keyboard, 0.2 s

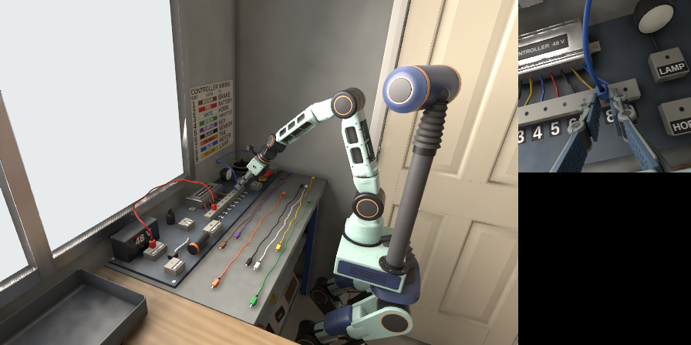R -68 609 1235, -54 81 23, 39 0 92, 16. Base. Camera 678, 1 40 91, 100 -3 0

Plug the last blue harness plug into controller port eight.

> z10
